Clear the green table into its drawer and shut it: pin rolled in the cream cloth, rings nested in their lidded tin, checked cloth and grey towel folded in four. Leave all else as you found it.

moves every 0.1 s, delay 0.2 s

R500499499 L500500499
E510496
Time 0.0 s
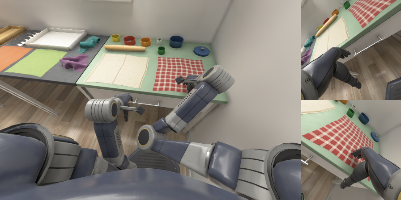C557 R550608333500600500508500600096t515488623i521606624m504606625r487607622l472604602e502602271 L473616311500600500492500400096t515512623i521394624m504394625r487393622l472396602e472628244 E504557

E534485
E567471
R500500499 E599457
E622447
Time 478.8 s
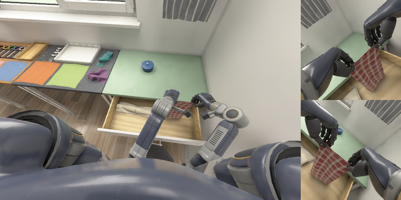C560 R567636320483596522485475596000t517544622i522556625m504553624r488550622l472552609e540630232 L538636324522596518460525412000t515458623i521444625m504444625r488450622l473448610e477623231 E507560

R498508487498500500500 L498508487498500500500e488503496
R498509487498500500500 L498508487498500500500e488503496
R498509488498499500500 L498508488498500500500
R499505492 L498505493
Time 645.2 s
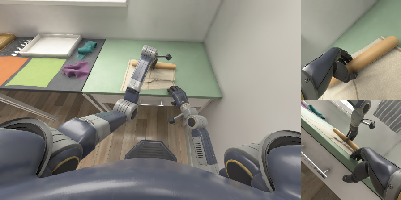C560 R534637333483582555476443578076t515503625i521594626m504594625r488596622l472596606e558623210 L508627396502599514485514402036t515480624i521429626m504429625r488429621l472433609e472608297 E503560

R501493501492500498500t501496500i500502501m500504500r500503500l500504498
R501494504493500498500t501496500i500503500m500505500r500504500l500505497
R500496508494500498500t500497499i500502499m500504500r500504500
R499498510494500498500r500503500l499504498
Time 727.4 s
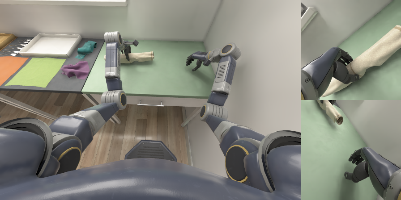C560 R570621384490598514444483581039t515520624i521574625m504574625r488575622l472577610e572609292 L461618411501599514494514401040t518490625i521435627m504435626r487436622l472442609e459601307 E503560

L476500503
L477500503
L478501503
L483501502
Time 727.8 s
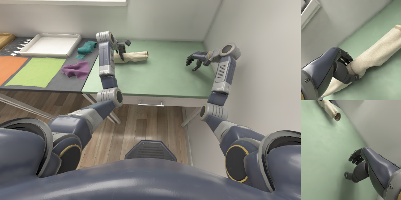C560 R570621384490598514444483581039t515520624i521574625m504574625r488575622l472577610e572609292 L449619414501599514494514401040t518490625i521435627m504435626r487436622l472442609e453599309 E503560

L488502501
L493503499
L497504498
L500504497
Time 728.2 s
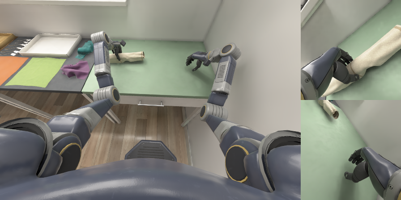C560 R570621384490598514444483581039t515520624i521574625m504574625r488575622l472577610e572609292 L444621415501599514494514401040t518490625i521435627m504435627r487436622l472442609e451599310 E503560

L500503497
L500502496
L500502495
L500501494
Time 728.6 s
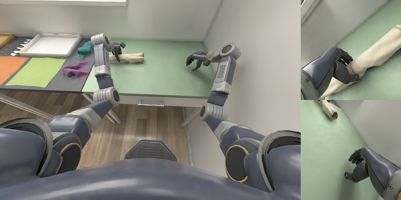C560 R570621384490598514444483581039t515520624i521574625m504574625r488575622l472577610e572609292 L443623414501599514494514401040t518490625i521435627m504435626r487436622l472442609e451600309 E503560

L500500493
L500500493
L500500494
L499500494
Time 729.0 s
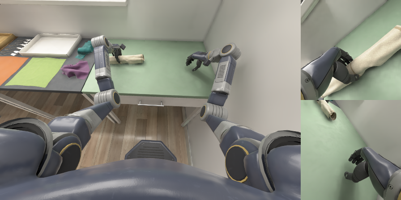C560 R570621384490598514444483581039t515520624i521574625m504574625r488575622l472577610e572609292 L443624412501599514494514401040t518490625i521435627m504435626r487436622l472442609e451602307 E503560

L499500495
L500501496
L500501496
hold
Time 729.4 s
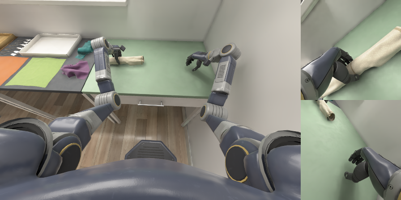C560 R570621384490598514444483581039t515520624i521574625m504574625r488575622l472577610e572609292 L443625410501599514494514401040t518490625i521435627m504435627r487436622l472442609e451604306 E503560

L500500498
L500500498
L500501497
hold
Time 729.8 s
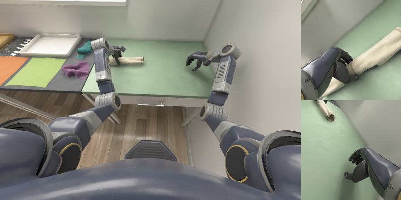C560 R570621384490598514444483581039t515520624i521574625m504574625r488575622l472577610e572609292 L443626410501599514494514401040t518490625i521435627m504435627r487436622l472442609e452605305 E503560

hold
hold
hold
hold
hold
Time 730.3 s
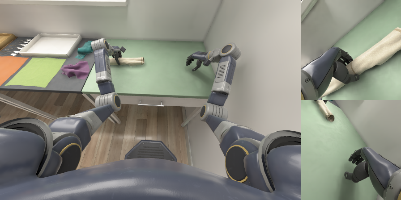C560 R570621384490598514444483581039t515520624i521574625m504574625r488575622l472577610e572609292 L443626410501599514494514401040t518490625i521435626m504435627r487436622l472442609e452605305 E503560

hold
L499500499
hold
hold
hold
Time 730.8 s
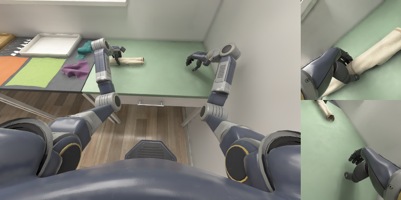C560 R570621384490598514444483581039t515520624i521574625m504574625r488575622l472577610e572609292 L443626410501599514494514401040t518490625i521435626m504435627r487436622l472442609e451605305 E503560

hold
L500498499
hold
L500499499
hold
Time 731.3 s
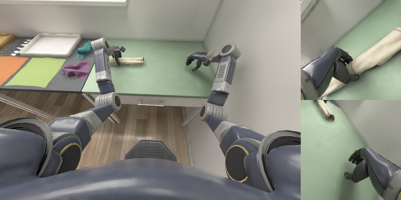C560 R570621384490598514444483581039t515520624i521574625m504574625r488575622l472577610e572609292 L443626410501599513494513401040t518490625i521435626m504435627r487436622l472442609e451604305 E503560

hold
L499500499t499469494i499515495m500509496r501502499l500499500
Lt498478497i500505498m500500498r500496500l499491501
Lt497490499i500492499m500490499r500489500l499484501
L500499499t497496500i500487499m500487499r500488500l499482500
Lt497498500i500489499m500489499r500488499l500488500
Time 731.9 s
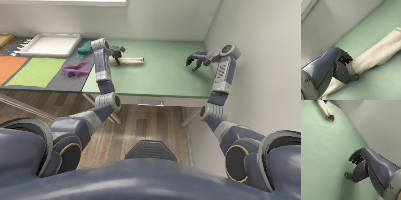C560 R570621384490598514444483581039t515520624i521574625m504574625r488575622l472577610e572609292 L443626410501599514494514401041t518489625i521433626m504434626r488435622l472440610e451605305 E503560

Li500492499r500493500l501491499
Lt499500500i500498500m500498500r500497500
Li500501500
Lt499507500i500495500m500494500r500494500l501492500
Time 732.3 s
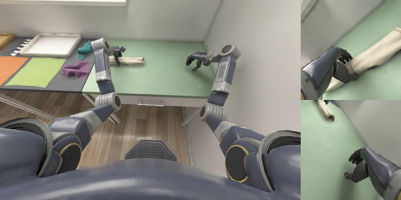C560 R570621384490598514444483581039t515520624i521574625m504574625r488575622l472577610e572609292 L443626410501599514494514401051t515486624i521419625m504420625r487420622l472420610e451605305 E503560

Lt500512499i500491500m500491500r500490500l501492500
Lt500510500
Lt501504500l500497499
Lr500499500
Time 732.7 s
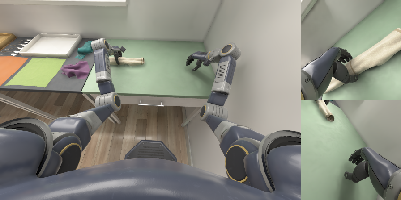C560 R570621384490598514444483581039t515520624i521574625m504574625r488575622l472577610e572609292 L443626410501599514494514401062t514492624i521415625m504415625r487414622l473412609e451605305 E503560

hold
Lt500503500i500496500m500496500r500496500l499495498
hold
Lt500503500
hold
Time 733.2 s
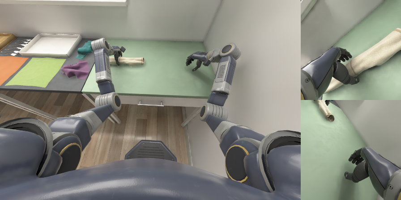C560 R570621384490598514444483581039t515520624i521574625m504574625r488575622l472577610e572609292 L443626410501599514494514401075t515498624i521408625m504408625r487407622l473408608e451605305 E503560

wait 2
L500493498
L500487498
L500483498
L500483498501499501500
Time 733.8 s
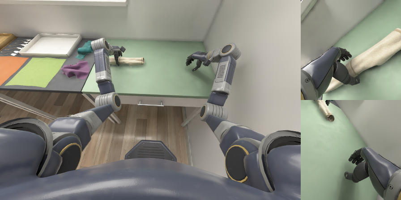C560 R570621384490598514444483581039t515520624i521574625m504574625r488575622l472577610e572609292 L443624409501599514494514401077t515499624i521407625m504407625r487406622l473408608e452604306 E503560

L501482497
L504481496501500500500
L508478491505502499500
L512477486509503499500
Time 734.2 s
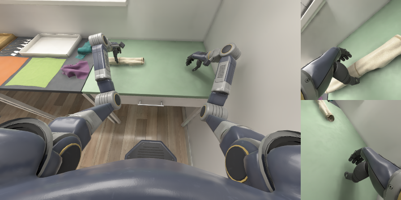C560 R570621384490598514444483581039t515520624i521574625m504574625r488575622l472577610e572609292 L443618409500599514494514401077t515499624i521407625m504407625r487406622l473408608e452603306 E503560

L515476482512503499500
L518474481513504499500
L519473480513504498500
L517475481512504498500
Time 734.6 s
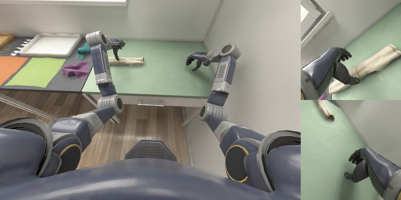C560 R570621384490598514444483581039t515520624i521574625m504574625r488575622l472577610e572609292 L448608404502596526491526404077t515499624i521407625m504407625r487406622l473408608e454608302 E503560

L511485488508503499500
hold
hold
hold
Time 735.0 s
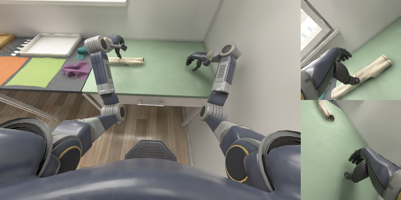C560 R570621384490598514444483581039t515520624i521574625m504574625r488575622l472577610e572609292 L455598398506590542487543410077t515499624i521407625m504407625r487406622l473408608e456613296 E503560

hold
hold
E498492
E492468
E483435
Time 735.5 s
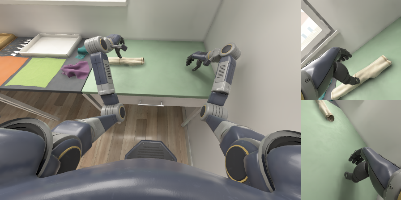C560 R570621384490598514444483581039t515520624i521574625m504574625r488575622l472577610e572609292 L455598398506590542487543411077t515499624i521407625m504407625r487406622l473408608e456613296 E503560

E474403
E469383
E468380
E472395
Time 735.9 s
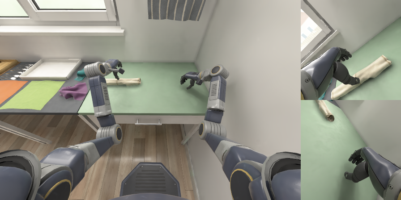C548 R561625385489598514439483578039t515520624i521574625m504574625r488575622l472577610e569613293 L446602392504590542492543410077t515499624i521407625m504407625r487406622l473408608e453617290 E500547

E480426
hold
hold
hold
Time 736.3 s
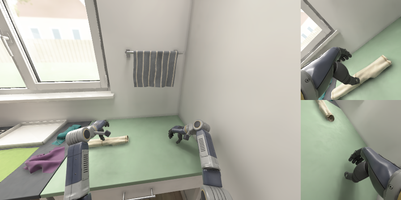C519 R540636388488598512430483569039t515520624i521574625m504574625r488575622l472577610e560623298 L425613380498590543504543410077t515499624i521407625m504407625r487406622l473408608e445628279 E492519

hold
hold
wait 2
R499495499501505504500t500499500i500501500 L503496498502497496500t500497500i500502500m500501500r500501500l500498499
R497491498502510509500m500501500 L505492498505494491500t500492500i500504500m500502500r500503500l500499500
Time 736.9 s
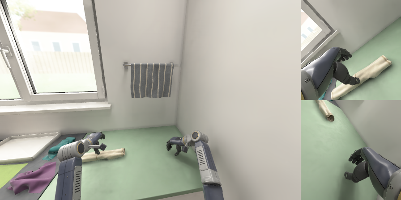C517 R539637388487598512429483568039t515520624i521574625m504574625r488575622l472577610e559624298 L423614379497590543505543410077t515499624i521407625m504407625r487406622l473408608e445629279 E491517

R496490497502512511500 L506491498506494490500t500496500i500502500
R497490498502512511500t500499500i500501500r500501500l500501500 L506491499506494490500t500490500i500506500m500504500r500503500l499501500
R497490498502512511500 L506491499506493489500t500502500i500501500m500502500
R496490498502512510500t500499500m500501500 L506491499506493489500t500501500i500502500m500503500r500503500l500502501
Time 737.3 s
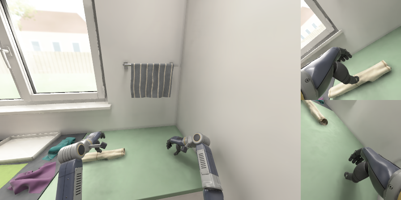C517 R538634388479596516440474576041t515519624i521575625m504575625r488575622l472577610e558627295 L425611379504588548515546413069t515494624i521410625m504409625r487408622l473407608e447630278 E491517

R496490498502512510500 L507492499506494490500
R496490498503512511500t500499500i500501500r500501500l500501500 L506492498506494490500t500499500i500502500m500503500r500503500l500503501
R496491498503512511500 L506492498506494490500t500494500i500503500m500501500
R497491498502511510500t500499500m500501500 L506491499507493490500t500498500m500503500r500503500l500503500
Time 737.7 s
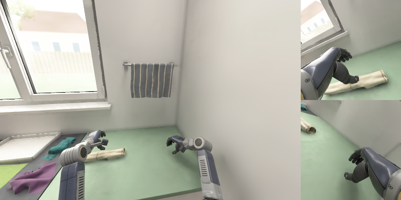C517 R536629388467592524459464584042t515518624i521576625m504576625r488576622l472578610e555632290 L429607379512582556531550419066t515494625i521412625m504412625r487411622l472409609e450631276 E491517

R497490498502511510500 L507492499506493489500t500496500i500503500m500502500
R496490498502512511500t500499500i500501500r500501500l500501500 L507492499506494490500t500490500i500506500m500505500r500503500l500502500
R495491497502512511500 L506491499506494490500t500498500i500502500m500501500
R496491497502512510500t500499500i500501500m500501500r500501500l500502500 L506492498506494490500t500492499i500505500m500503500r500503500l500502500
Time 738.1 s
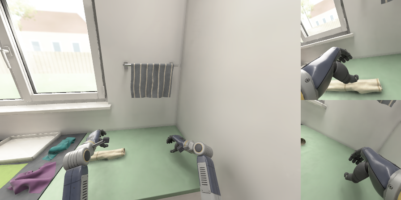C517 R534625388458584534481456588044t515517624i521576625m504577625r488577622l472579610e551636285 L432604379519574565547551428060t515490625i521416625m504415625r487414622l473413609e454633273 E491517

R496490498503512510500t500499500 L507492499506494490500t500504500i500499500
R496490498503512511500t500499500i500501500r500501500 L507492500506493490500t500502500i500501500m500503500r500503500l500502500
R495491497502512511500t500499500 L507492500506493489500l500502500
R495491498502512510500t500499500i500501500m500501500r500501500 L507493500506494489500m501500500r500502500l500502500
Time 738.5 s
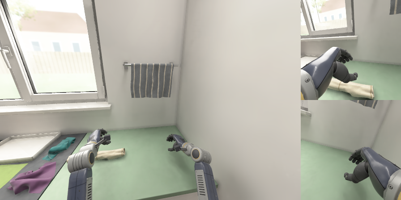C517 R532620388452574546508451587046t515517624i521577625m504578625r488578622l472580610e547639277 L435600380523563574563548439051t515485624i521420625m504418625r487418622l473416609e459633271 E491517

R496491498502512510500t500499500 L507493501506495489500t500495500i500502500m500501500
R496491498502512510500t500499500i500501500r500501500l500501499 L507493501505496489500t500500499i500501500
R495490499502512511500 L507492501504498488500t500500499
R495489500502512511500t500499500i500501500m500501500r500501500l500501500 L506493502504499487500t500502500
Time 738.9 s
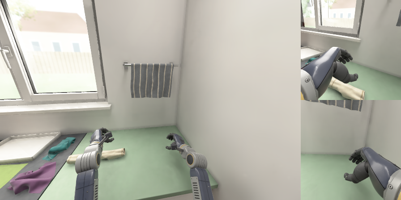C517 R530617388450566556528452583048t515516624i521578625m504578625r488579622l472581610e544641274 L438597381526554580574543448051t515486624i521420625m504419625r487420622l473418609e463633270 E491517

R495488500503512510500 L506493503504499487500
R495487500503511511500 L507493503504499487500e511494504
R496488501501507513500 L507493503504500487500e511494503
R497487503500504514500 L507494503503500487500
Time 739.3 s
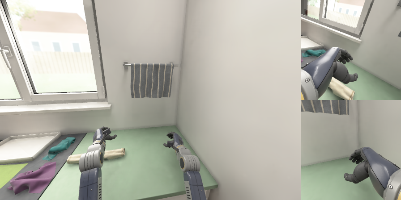C517 R528612389452556567550455574049t515515624i521579625m503579625r488579622l472582609e540641271 L441593382533543584582531452050t515486624i521421625m504420625r487420622l473418609e466632270 E491517

R498487504499502515500 L507493504503499487500
R498486504499501516500 L507494504504499487500
R497486504500500516500 L507493503504500487500
R497485504500500516500 L507493503504500488500
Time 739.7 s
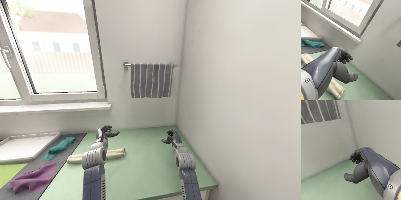C517 R527606390446545571564467569050t515515624i521579625m503579625r488580622l472582609e536640273 L445590384540531586587516454050t515486624i521421625m504420625r487420622l473418609e471629272 E491517

R498485505500501516500 L507494504504499487500
R498484505500501516500 L508494504504499487500
R497485506500500516500 L507493504504499487500
R497485506500500516500 L507494504503500487500
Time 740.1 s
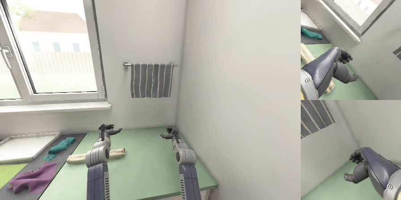C517 R525600393437531572571484569050t515515624i521579625m503579625r488580622l472582609e533638276 L448587386544518588589501455050t515486624i521421625m504420625r487420622l473418609e475627272 E491517

R497484505499501516500 L507494504503500487500
R497484505499501516500 L507493503504499487500
R497484505500501516500 L506493504504499487500
R497485506500501516500 L507494505504500487500
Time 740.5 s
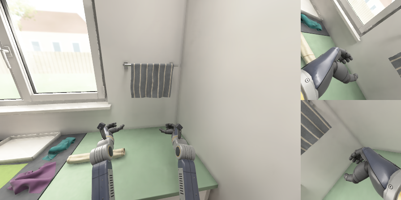C517 R524591396432513572573504568050t515515624i521579625m503579625r488580622l472582609e528634281 L452584389546503589588484455050t515486624i521421625m504420625r487420622l473418609e480624273 E491517

R497485506500500516500 L505494506504500487500
R497485506500500516500 L504493506504500487500
R497487507500501516500 L503494507504500488500
R497488508500501515500 L502493507505500488500
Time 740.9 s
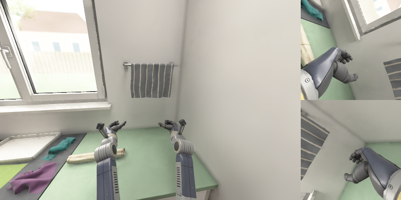C517 R522585399431497572570522568050t515515624i521579625m503579625r488580622l472582609e524630284 L454581392544488589584469454050t515486624i521421625m504420625r487420622l473418609e484620274 E491517

R497488509501499515500 L500494508505501488500
R497489510501499516500 L499493509505501487500
R498491511501499516500 L498493510505501487500
R497491511502498516500 L499493510505502488500
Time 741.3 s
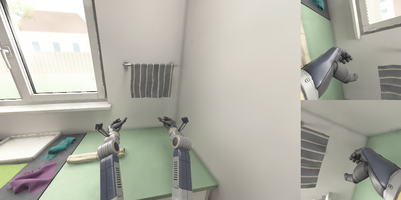C517 R521579403434480572563538568050t515515624i521579625m503579625r488580622l472582609e520626288 L455578395542474587576458451050t515486624i521421625m504420625r487420622l473418609e485617276 E491517

R498492511502499516500 L499494510506501488500
R497492511501499516500 L499494510506501488500
R497493512501498516500 L499493509505501487500
R497492512502499516500 L499493509505501487500
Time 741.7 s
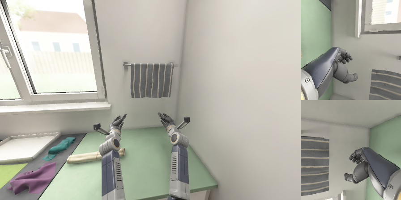C517 R520575409439463570551550570050t515515624i521579625m503579625r488580622l472582609e518622290 L455574400537460584566448446050t515486624i521421625m504420625r487420622l473418609e484614279 E491517

R497492512502499516500 L499493510505501488500
R497492511501499514500 L498493510505501489500
R499495506500499509500 L499496505503501493500
hold
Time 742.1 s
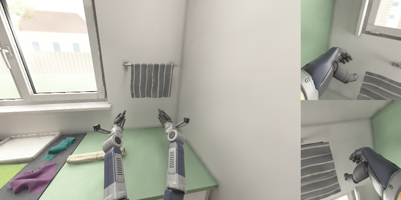C517 R519572414447449568537558572050t515515624i521579625m503579625r488580622l472582609e517619293 L454571404531449580556442441050t515486624i521421625m504420625r487420622l473418609e484612282 E491517

hold
hold
L500499499
hold
